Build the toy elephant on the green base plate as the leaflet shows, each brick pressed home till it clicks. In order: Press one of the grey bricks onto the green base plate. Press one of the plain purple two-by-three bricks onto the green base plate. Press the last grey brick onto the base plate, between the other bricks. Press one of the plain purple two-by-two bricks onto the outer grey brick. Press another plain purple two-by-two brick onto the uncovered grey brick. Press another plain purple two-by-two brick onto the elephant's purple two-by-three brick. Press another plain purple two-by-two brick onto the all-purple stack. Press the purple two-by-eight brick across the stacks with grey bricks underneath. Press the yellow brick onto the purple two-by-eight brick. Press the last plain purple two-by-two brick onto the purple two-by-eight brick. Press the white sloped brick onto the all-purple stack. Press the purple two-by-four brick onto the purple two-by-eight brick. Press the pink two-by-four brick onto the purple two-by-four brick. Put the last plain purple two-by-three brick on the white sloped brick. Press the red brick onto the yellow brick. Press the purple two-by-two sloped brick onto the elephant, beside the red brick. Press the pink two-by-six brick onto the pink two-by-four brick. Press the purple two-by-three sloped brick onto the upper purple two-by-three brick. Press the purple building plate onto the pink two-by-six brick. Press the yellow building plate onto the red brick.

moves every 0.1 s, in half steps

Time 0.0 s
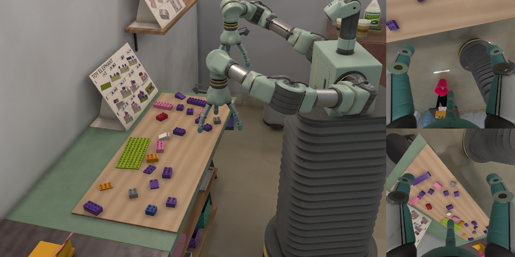C532 R534693705500600500507500400142t500418647i571541647m429541647e568656762 L516706595500600500493500600142t500582647i571459647m429459647e565656546

R502498499 L504498499t500499500i499501500m501501500
R506498507500502500500 L511498503t500491500i492505500m508505500
R510502520500504500500 L523500508500498500500t500488500i490506500m510506500
R520506540500508500500 L545504518500496500500t500489500i490505500m510506500
R530510560500510500500 L568506525500494500500t500492500i491505500m509505500
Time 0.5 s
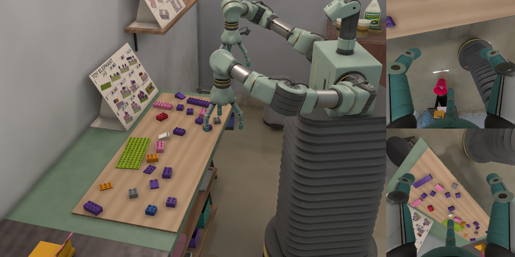C532 R536694710500600500504500400142t500418647i571541647m429541647e571657765 L520707597500600500491500600123t500570647i560465647m440465647e566656545

R544514579500514500500 L593510533500492500500t500494500i490505500m510505500
R555518594500518500500 L611512538500488500500t500495500i490506500m510505500
R565520599500520500500 L615514534500488500500t500495500i490506500m510505500
R571520598500522500500 L600512528500490500500t500493500i490506500m510506500
R575520590500522500500 L577508519t500492500i490506500m510506500
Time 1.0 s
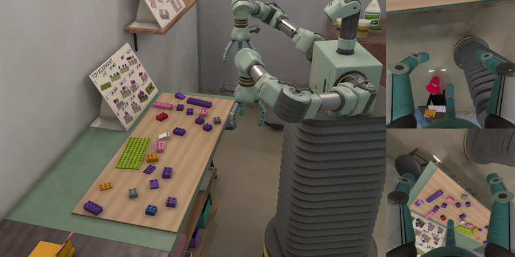C532 R549698731500600499489499401142t500418647i571541647m429541647e588664780 L543710605499600499484500599095t500560647i546474647m454473647e568660540

R579522583502520499500 L551506510502496499500t500492500i490506500m510506500
R583522575502520499500 L530502503t500492500i490506500m510506500
R586522570502520499500 Lt500492500i490506500m510506500
R582518559500520500500 Lt500491500i490506500m510506500
R572516545500518500500 Lt500489500i495503500m505503500
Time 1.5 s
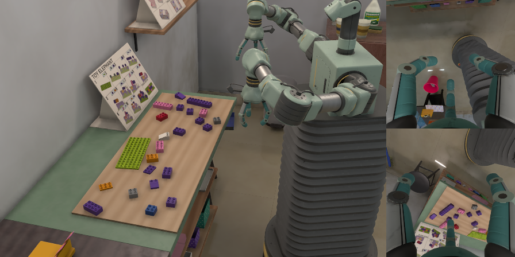C532 R565703746500600500475500403142t500418647i571541647m429541647e611674790 L548711606499600500483500598067t500549647i533481647m467481647e569661539

R555510529500512500500 Lt500488500i496502500m504503500
R537506518502508499500 Lt500488500
R521502508 Lt500496499i493504498m507504498
Lt500489497i483510494m517510494
Lt500497500i501500500m500499500
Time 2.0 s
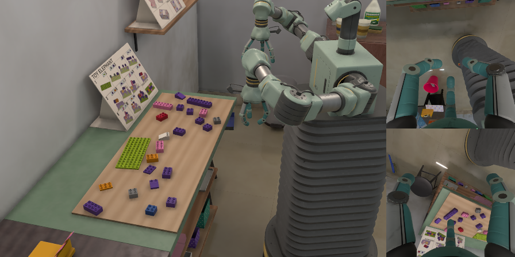C532 R573705751500600500469500405142t500418647i571541647m429541647e620678792 L548711606500600500483500598037t500532645i520488644m480488644e569661539

Li505497501m495497501
Li509495503
hold
hold
hold
R503494497 L503496497
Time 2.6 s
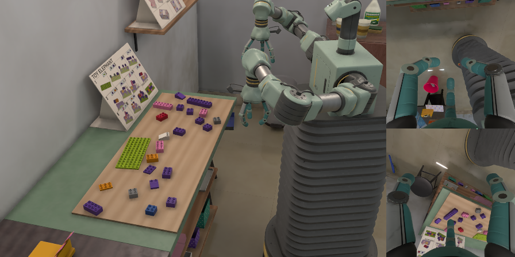C532 R573705751500600500469500405142t500418647i571541647m429541647e620678792 L548711606500600500483500598050t500533647i528484647m472483646e569661539

L505496496
hold
R504496499
R504496499
hold
hold
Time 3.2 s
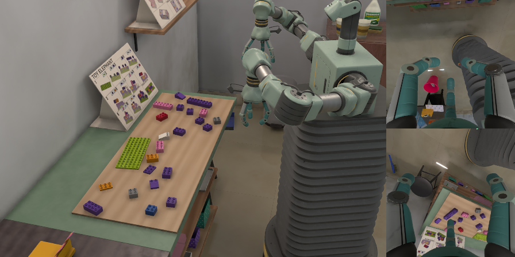C532 R573705751500600500469500405142t500418647i571541647m429541647e620678792 L548710606500600500483500598050t500533647i528484647m472483646e569661539

B502502495
B505504486
B508507475
B511510466
B515514457
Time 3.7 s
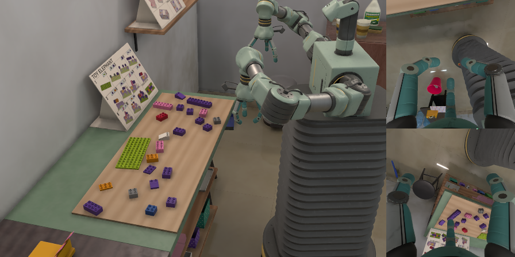C532 R578705753500600500462500408142t500418647i571541647m429541647e626678791 L541710610500600500491500600050t500533647i528484647m471483646e559661541

B519516448
B521518440
B523519434
B525521429
B527522424
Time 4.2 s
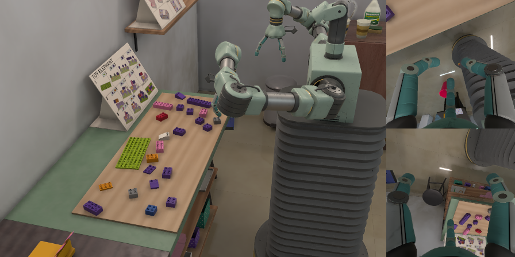C532 R592705755500600500441500419142t500418647i571541647m429541647e647678782 L523710626500600500514500599050t500533647i528484647m471483646e526661554

B529523420
B530524418
B529524418
B529524418
B528523420
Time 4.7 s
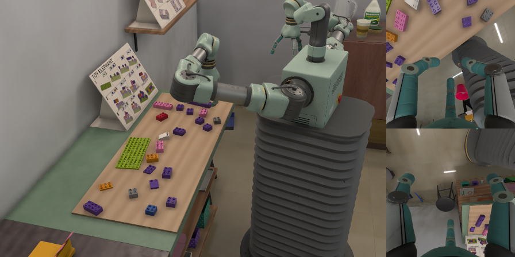C532 R609705754500600500421500438142t500418647i571541647m429541647e671678763 L508711648500600500540500591050t500533647i528484647m471483646e488661581

B527522423
B526521428
B524520433
B521518440
L501498498 B518515448
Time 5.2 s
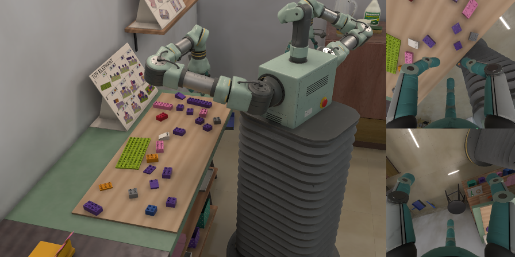C532 R625705748500600500407500462142t500418647i571541647m429541647e687678741 L499711674500600500564500577050t500533647i528484647m472483646e463661613

B515513457
B512510465
B508508475
B505505485
hold
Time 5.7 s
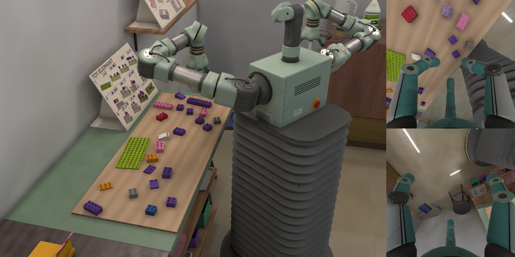C532 R631705745500600500404500472142t500418647i571541647m429541647e692678730 L497711684500600500572500570050t500533647i528484647m471483646e454661629

R501496496
hold
hold
hold
hold
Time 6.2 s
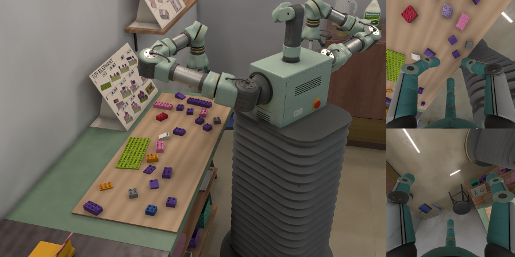C532 R631705745500600500404500471142t500418647i571541647m429541647e692678730 L498710684500600500571500570050t500533647i528484647m471483646e454661629

hold
hold
hold
L501484498
L504474499500504500500
L520492502500518500500
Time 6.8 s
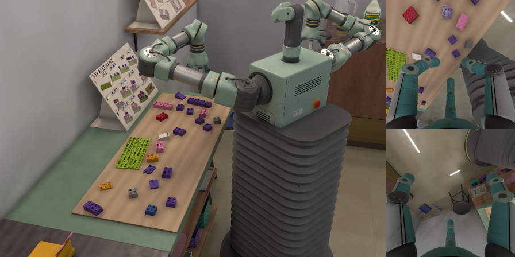C532 R631705745500600500404500471142t500418647i571541647m429541647e692678730 L498708684500600500572500569050t500533647i528484647m471483646e455659629

L540526507500532500500
L558566512500546500500
L567590515500552500500
L568604517500556500500
L565608514500554500500
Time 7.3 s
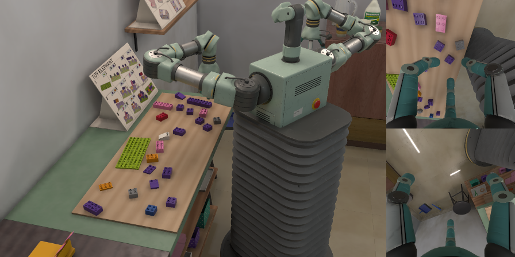C532 R631705745500600500404500471142t500418647i571541647m429541647e692678730 L511725688500600500592500538050t500533647i528484647m471483646e458666641

L556602512502546499500
L547590509502536499500
L533572505502524499500
L519554501500516500500
L508536500
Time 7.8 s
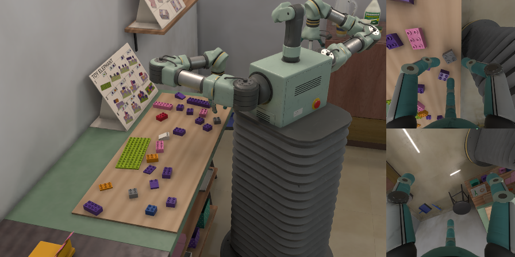C532 R631705745500600500404500471142t500418647i571541647m429541647e692678730 L519743690500600500599500516050t500533647i528484647m471483646e462678650

L501522498
hold
hold
hold
L501490498
L501484498
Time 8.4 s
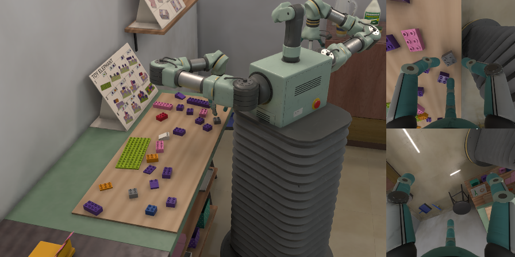C532 R631705745500600500404500471142t500418647i571541647m429541647e692678730 L520745690500600500599500516050t500533647i528484647m471483646e462680651

L502482499502502499500
L502488501
L504496501500502500500
L504502501500502500500
hold
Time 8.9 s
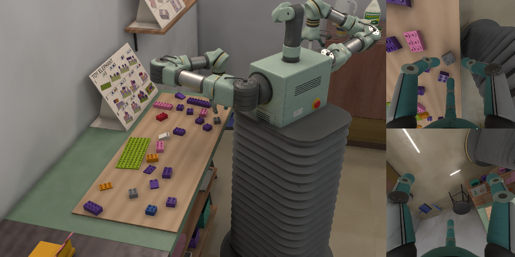C532 R631705745500600500404500471142t500418647i571541647m429541647e692678730 L520743691500600500599500515050t500533647i528484647m471483646e462679651

L501502498
L499506498
L499510496
hold
hold
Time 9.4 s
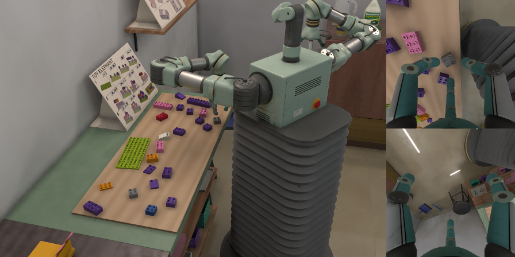C532 R631705745500600500404500471142t500418647i571541647m429541647e692678730 L520745691500600500599500514050t500533647i528484647m471483646e462680651

hold
L501490498
L501484498
L501484498
L499488498500498500500
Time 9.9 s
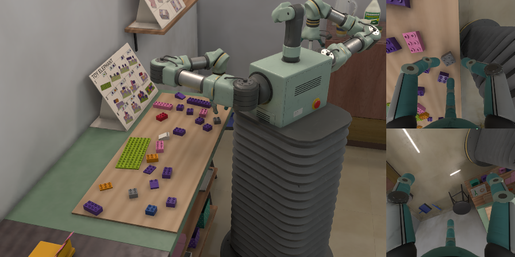C532 R631705745500600500404500471142t500418647i571541647m429541647e692678730 L521743691500600500599500514050t500533647i528484647m471483646e462679652

L499496498
L499500498500496500500
L501504498
hold
L499506498
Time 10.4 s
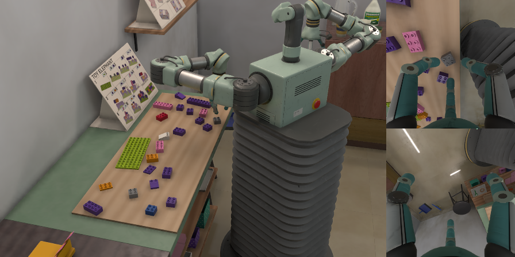C532 R631705745500600500404500471142t500418647i571541647m429541647e692678730 L521744691500600500599500516050t500533647i528484647m471483646e462679652

L499508496
L499508496
hold
hold
hold
L499514496
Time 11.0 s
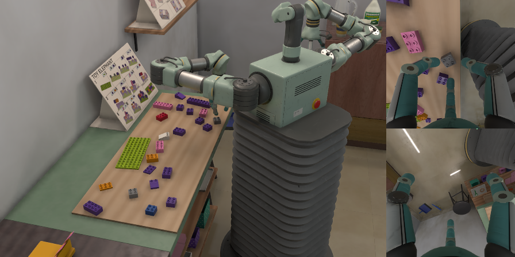C532 R631705745500600500404500471142t500418647i571541647m429541647e692678730 L520745691500600500599500516050t500533647i528484647m471483646e462680652

L498530492500502500500
L498538492
L498536494e499536498
L501532498e500530500
L499528498e502524501
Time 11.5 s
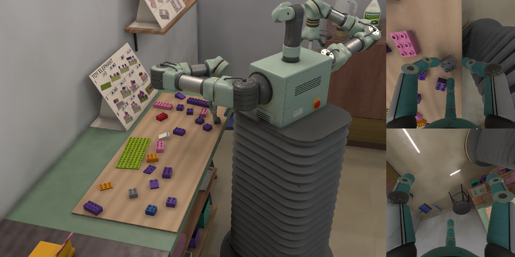C532 R631705745500600500404500471142t500418647i571541647m429541647e692678730 L520753690500600500599500515050t500533647i528484647m471483646e462686651

L499518498e500514500
L499510498
hold
hold
Lt500495500i496502500m503502501
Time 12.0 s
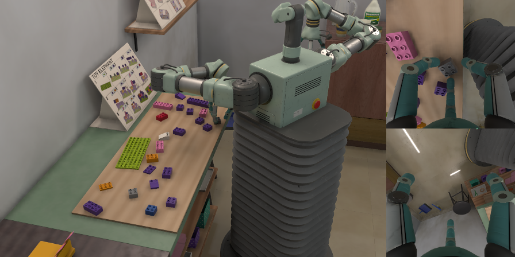C532 R631705745500600500404500472142t500418647i571541647m429541647e692678730 L520756690500600500599500515050t500533647i528484647m471483646e462688651

Lt500487500i489506500m509506501
Lt500487500i489506500m510506500
Lt500489500i490506500m511506500
Li499500499m501500499
Lt500498498i494503497m507503497
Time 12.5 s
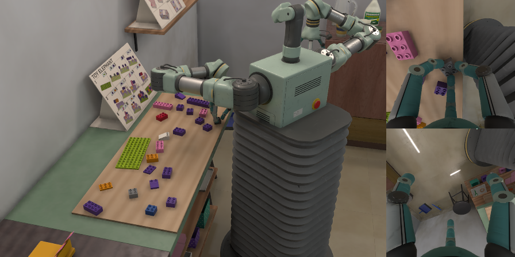C532 R631705745500600500404500471142t500418647i571541647m429541647e692678730 L520755690500600500599500515029t500517647i521488648m478488648e462688651

L501500498t500494496i487507493m513507493
Lt500490494i481510490m519510490
Lt500491496i483508492m517508492
Lt500497498i490503496m511503496
Lt500500499i493501498m507501498
hold
Lt500499500
Lm508501498
hold
hold
Lm508501497
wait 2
L499484496
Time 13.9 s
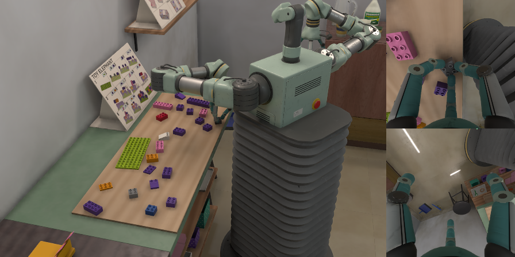C532 R631705745500600500404500471142t500418647i571541647m429541647e692678730 L520755690500600500599500515026t500517645i520490646m479490646e462688651

L494468493500498500500
L471452486500488500500
L444448473500476500500
L410452458500464500500
L386460448501454502500
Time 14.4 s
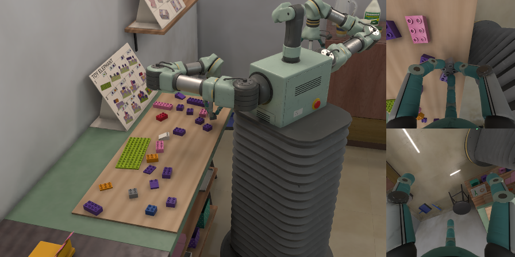C532 R631705745500600500404500471142t500418647i571541647m429541647e692678730 L514748688500600500597500524026t500517645i520490646m479490646e457682643

L372472442499448502500
L369480439499446502500
L369486439499446502500
L370490441499446502500
L368492442497446503500
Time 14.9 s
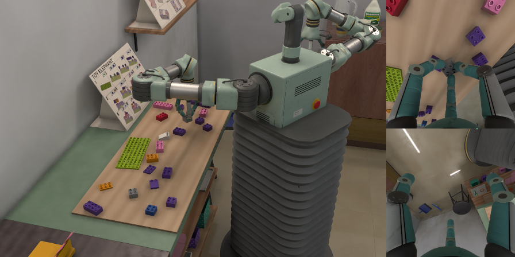C532 R631705745500600500404500471142t500418647i571541647m429541647e692678730 L483743674499600499577502564026t500517645i520490646m479490646e448679614

L367496440497446503500
L367500440497446503500i492501497
L367504440499446502500
L370506441499446502500
L372510442499448502500
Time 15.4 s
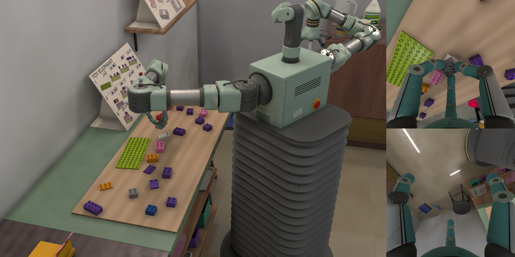C532 R631705745500600500404500471142t500418647i571541647m429541647e692678730 L453743661499600496544504590025t500517645i520490646m479490646e448679593

L384516447498454501500
L401520455498460501500
L427522466498470501500
L451522477499480502500
L476520489499490502500
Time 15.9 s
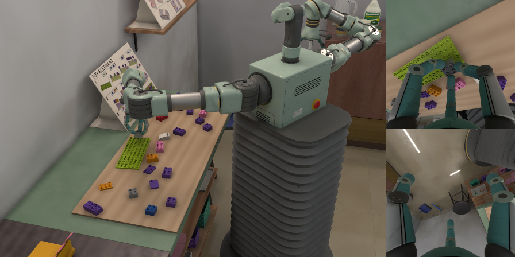C532 R631705745500600500404500471142t500418647i571541647m429541647e692678730 L432748652500600495517505598025t500517645i520490646m479490646e449681587

L492518494
hold
hold
Li491501497
hold
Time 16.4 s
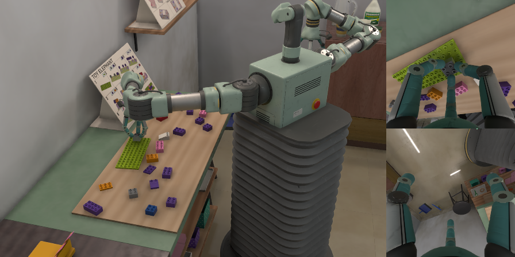C532 R631705745500600500404500471142t500418647i571541647m429541647e692678730 L431750651499600494515506599025t500517645i520490646m479490646e449683587

hold
hold
Li492502497
L502498499
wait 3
Lt500499500
Lt500499500
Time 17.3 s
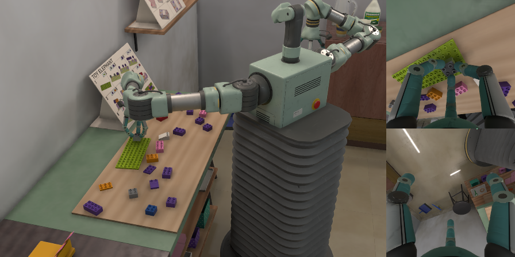C532 R631705745500600500404500471142t500418647i571541647m429541647e692678730 L431750651499600494515506599026t500517645i520490646m479490646e449683587

Lt500500499
hold
hold
Lt500499500i493503497m508502497
hold
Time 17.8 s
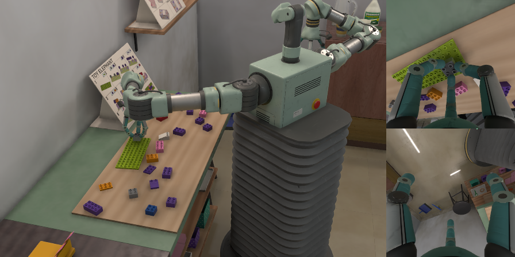C532 R631705745500600500404500471142t500418647i571541647m429541647e692678730 L431750651499600494515506599026t500517645i520491646m479490646e449683587

hold
Li492501497
Lt500498499
hold
hold
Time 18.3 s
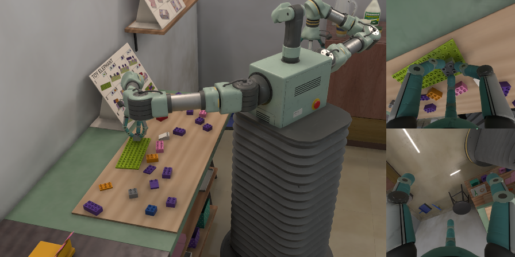C532 R631705745500600500404500471142t500418647i571541647m429541647e692678730 L431750651499600494515506599025t500517645i520491646m479490646e449683587

L504500499504500501500
L504502499509500502500
L506504498511500501500
L504504499508500500500
L502504499
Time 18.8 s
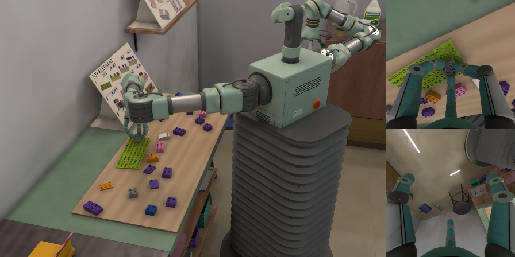C532 R631705745500600500404500471142t500418647i571541647m429541647e692678730 L432751652499600500515500599025t500517645i520491646m479490646e449684584

L499506498
L501506498
L503504497
L504500499
L502500501
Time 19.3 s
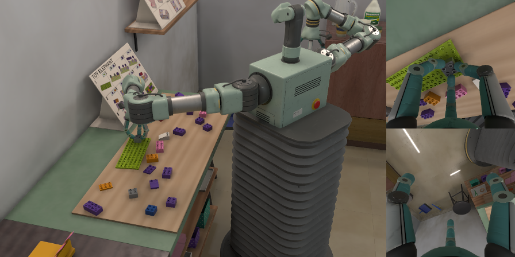C532 R631705745500600500404500471142t500418647i571541647m429541647e692678730 L432753652499600500515500599025t500517645i520491646m479490646e449684584

L501502502
L499504498
L499510496
L501516496
L501518498i492501498
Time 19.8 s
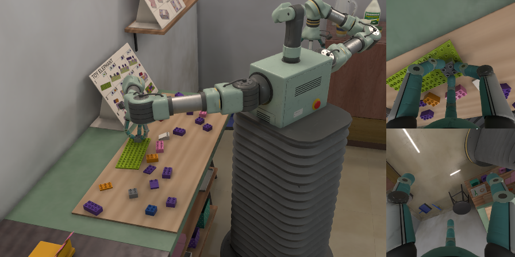C532 R631705745500600500404500471142t500418647i571541647m429541647e692678730 L432753652499600500515500599025t500516644i520491646m479490646e449685584

L501518496m508502498
Li491501498
Li491503498m508503498
Lt500498500i490503497m509503497
Li489504497m510504497
Lt500497499i488504496m512505496
L501516496
L501506496
L501498496
L501498496500498500500
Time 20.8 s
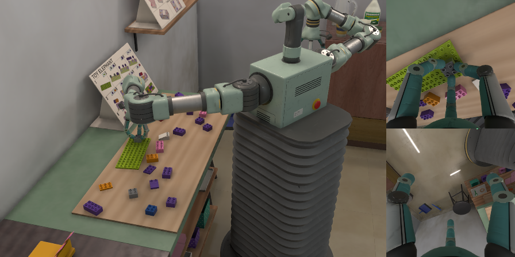C532 R631705745500600500404500471142t500418647i571541647m429541647e692678731 L432753652499600500515500599025t500516644i520491646m479490646e449685584

L500498494500496500500t500499500i493502498m507502498
L500500494
hold
L498502494
hold
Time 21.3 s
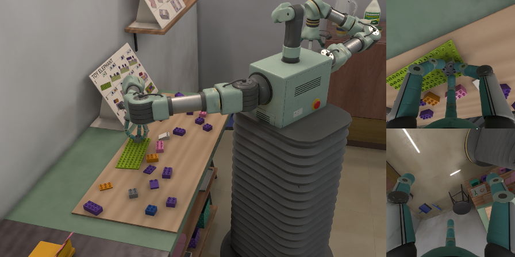C532 R631705745500600500404500471142t500418647i571541647m429541647e692678730 L431753652499600500513500599025t500516645i520491646m479490646e449685584

L499504496
L501508498
L501514498
L501518498
L501516496
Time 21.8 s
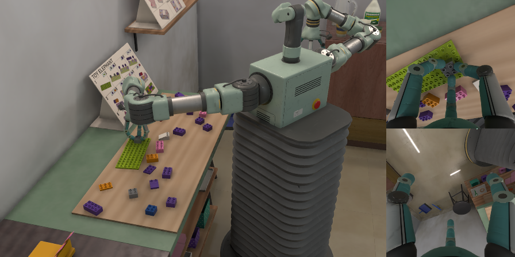C532 R631705745500600500404500471142t500418647i571541647m429541647e692678730 L432754652499600500513500599025t500516644i520491646m479490646e449685584

L501516496
L499516496
hold
hold
L501506496i494501498m506502498
L501498496i498501500m502501500
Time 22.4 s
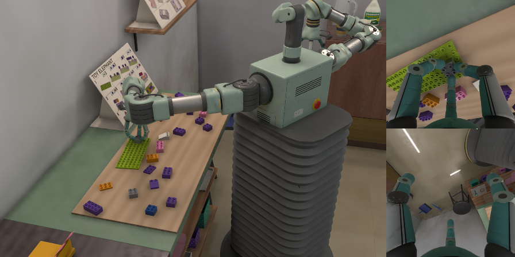C532 R631705745500600500404500471142t500418647i571541647m429541647e692678731 L432754652499600500513500599025t500516644i520491646m478490646e449685584

L501496496t500501500i501500500m499500500
Lt500502500i502499500m498499500
Lt500504500i503498500m497498500
Lt500505500i504497500m496497500
Lt500511501i505495500m495495500
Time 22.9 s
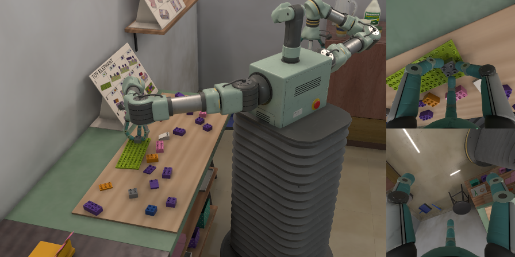C532 R631705745500600500404500471142t500418647i571541647m429541647e692678730 L432754651499600500513500599034t500520644i524489646m475488646e449685584

Lt500510502i503496501m498497501
L499496498t500509502i503496501m499497501
L502482499t500506501i503497500m499498500
L506466500500496500500i502498500m499498500
L524452510502480499500
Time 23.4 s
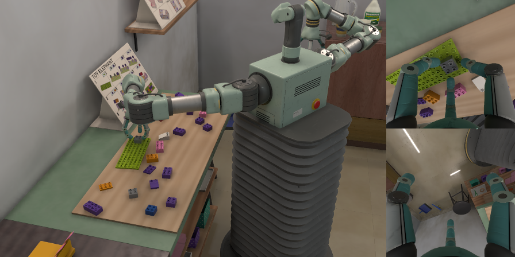C532 R631705745500600500404500471142t500418647i571541647m429541647e692678730 L432751652499600500512500599048t500532646i528484646m472484646e449684583

L545450518502460499500t500501500
L571454529500440500500
L588462536499426498500
L598472542499418498500
L598482542499416498500
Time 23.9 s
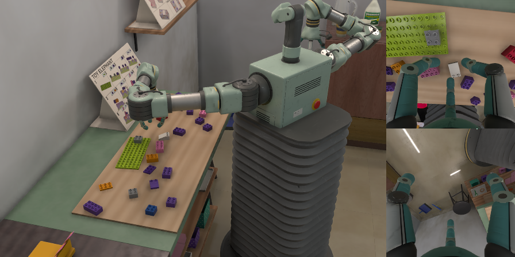C532 R631705745500600500404500471142t500418647i571541647m429541647e692678730 L449742659499600500462500593049t500533646i528484646m472484647e449683587

L600490541500414500500
L598496540502416499500
L588504536502422499500
L576510531501434498500
L557518523501450498500
